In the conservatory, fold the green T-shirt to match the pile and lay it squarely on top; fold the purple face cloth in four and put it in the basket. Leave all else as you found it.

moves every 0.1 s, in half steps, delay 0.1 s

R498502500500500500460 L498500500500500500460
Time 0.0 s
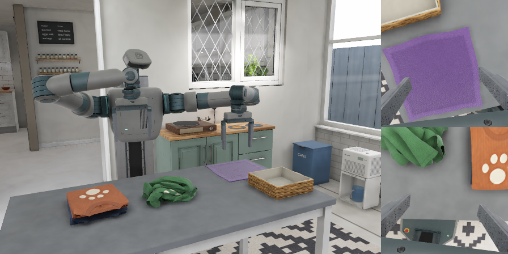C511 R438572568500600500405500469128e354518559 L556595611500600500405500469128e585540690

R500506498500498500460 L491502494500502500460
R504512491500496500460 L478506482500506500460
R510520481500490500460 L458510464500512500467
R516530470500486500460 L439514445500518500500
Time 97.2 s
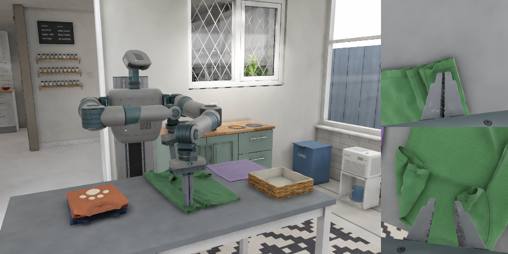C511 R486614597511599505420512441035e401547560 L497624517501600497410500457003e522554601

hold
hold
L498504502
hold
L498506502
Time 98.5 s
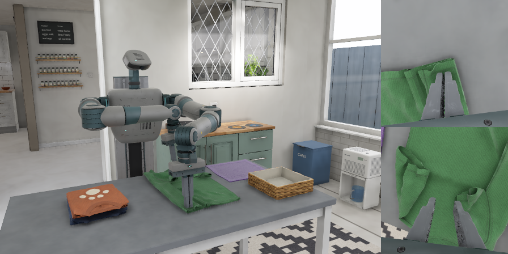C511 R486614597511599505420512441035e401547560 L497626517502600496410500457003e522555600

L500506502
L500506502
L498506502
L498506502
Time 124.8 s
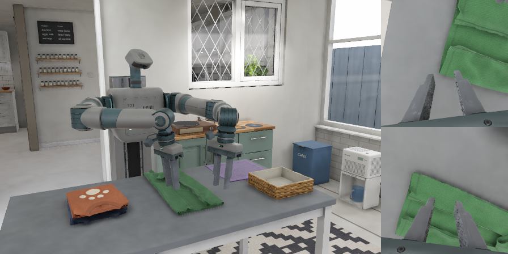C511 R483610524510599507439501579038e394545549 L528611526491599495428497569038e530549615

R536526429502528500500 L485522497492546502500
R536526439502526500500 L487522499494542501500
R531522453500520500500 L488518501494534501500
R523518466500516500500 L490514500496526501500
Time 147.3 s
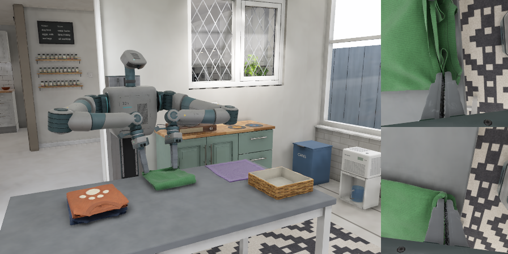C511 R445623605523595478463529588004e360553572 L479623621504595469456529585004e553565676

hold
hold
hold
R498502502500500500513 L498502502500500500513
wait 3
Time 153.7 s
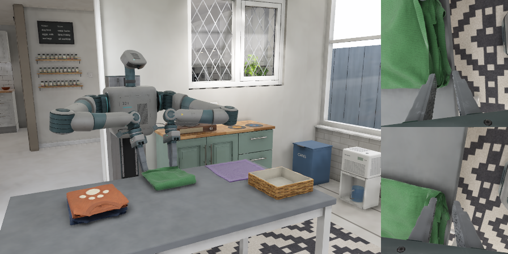C511 R442622611525593475463533587031e362553573 L476622627506594465456534583031e553565675

R495464507 L495464507
R497462507e498460498 L497462505
R499466504e500460500 L497466505
R499476504 L498476502
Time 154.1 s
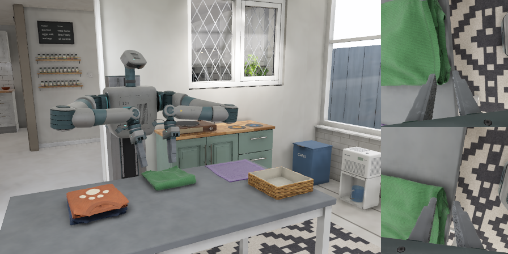C511 R442617612525593474463534586031e363549572 L475617628506593465456534583031e552562674

hold
hold
hold
Re496494501 Le500494500
hold
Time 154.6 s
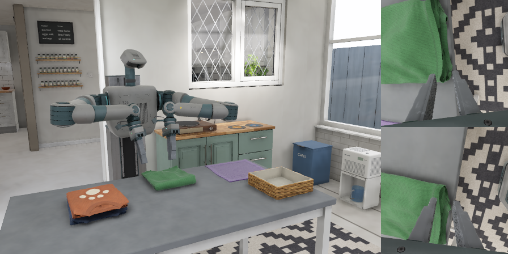C511 R442613612525593474463534587031e363546573 L475614628506594465456534583031e552559674

hold
Re496492501 Le500490502
Re498490500 Le498488502
Re498490500 Le499486504
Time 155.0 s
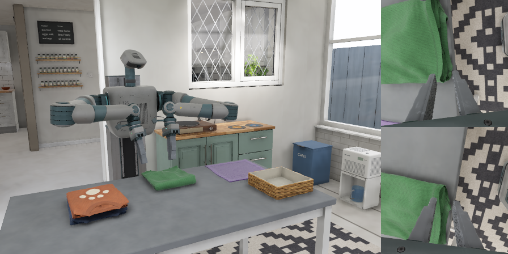C511 R442613612525593474463534587031e363545573 L475613628506594465456534583031e552559674

R498504502e498488500 Le501486506
Re498488500 Le502486508
Re498486500 L498504502e500484508
Re496484501 Le500480508
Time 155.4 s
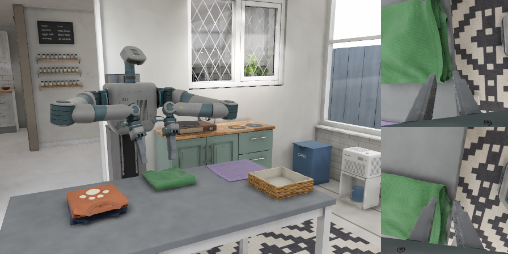C511 R442613612525593474463534587031e363544572 L475613628506594465456534583031e552557675

Re497482503 Le500478508
Re497484503 Le500480510
Re497482503 Le498480511
Re495482503 Le498478511
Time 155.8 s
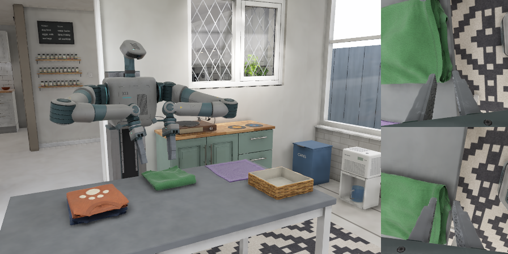C511 R442613612525593474463534587031e363543573 L475614628506594465456534583031e552555676

Re495480503 Le498476511
Re495480505 Le498476511
Re495480505 Le498478511
Re495480503 L500500502e498478509
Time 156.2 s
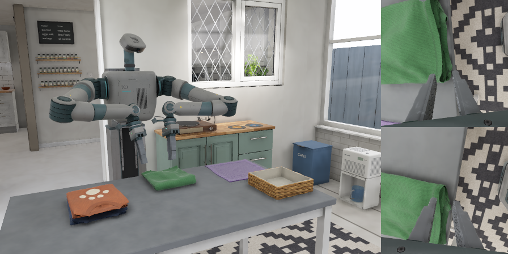C511 R442614612525593474463534587031e363540574 L475614628506594465456534583031e551552678

Re497482503 Le499480506
R500500500e497484503 Le499484504
Re496486501
hold
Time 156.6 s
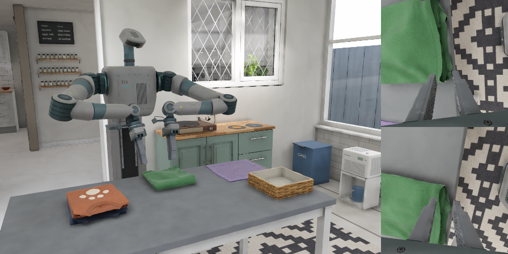C511 R442614612525593474463534587031e363539574 L475614628506594465456534583031e551550679

R498500502
hold
hold
R502504498493502497540 L499502496493500497540
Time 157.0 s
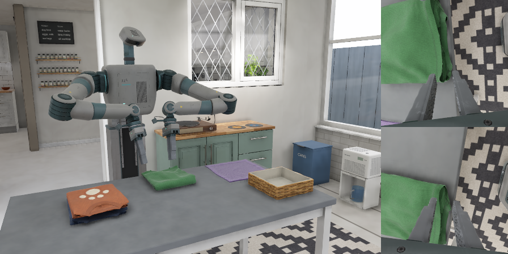C511 R442614612525593474463534587031e362538575 L475614628506594465456534583031e551549680

R505508495486502493540 L500508492486500493540
R509514492477504489537 L499514488477498489540
R512520489470504486500 L501520484470496484500
R512526487464506483500 L503526483463496481500
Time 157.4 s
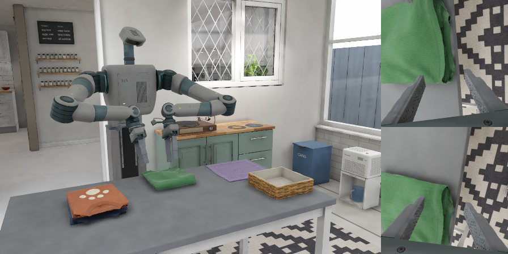C511 R443615611528590466466542584075e364541575 L475615626510590458457542580075e550551680

R512530487461506482500 L503530485461496482500
R507536494472504483500 L502536489470498486500
R504540499 L499540496482498494500
R500544500e502522510 L500544498
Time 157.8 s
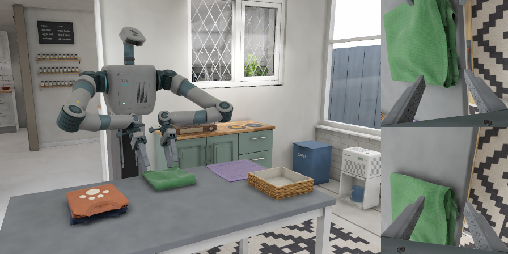C511 R445620609535579450473560575075e369551579 L476620624519579442461560569075e546561680

R500544500498500498500e503512505 L498544502
R500538500e512494499 L500538500
R498530502e520484498 L498530502
R498518500e517478494 L498520502
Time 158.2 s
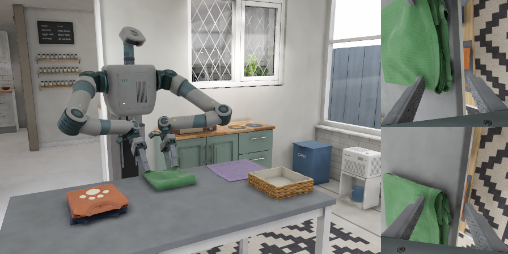C511 R445627609536578448474561574075e369555580 L476627624519578441461562568075e545565683

R498510502
hold
hold
hold
hold
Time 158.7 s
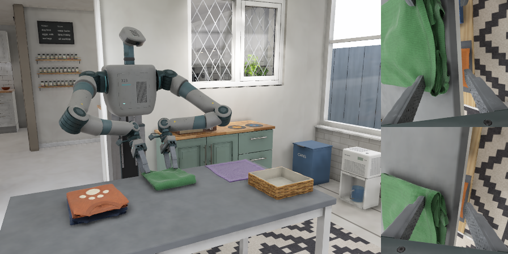C511 R445628609536578448473561574075e372553580 L476628624519578441461561568075e545567683

hold
L500502500
L500504500
L500506500
L498508502
hold
L498506502
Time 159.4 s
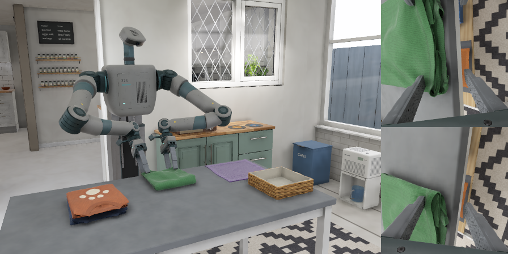C511 R445628609536578448473561574075e372553580 L476629624519578441461561568075e544567684

L500506502
L500508500
L500508500
hold
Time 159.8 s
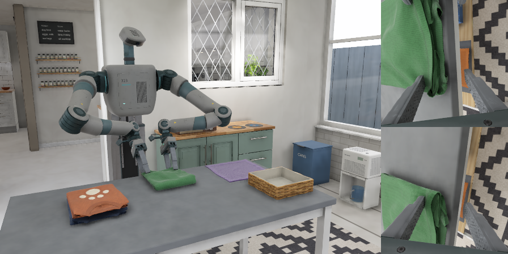C511 R445628609536578448473561574075e372553580 L476630624519578441461561568075e544567684

L498506502
L498506502
L498508502
hold
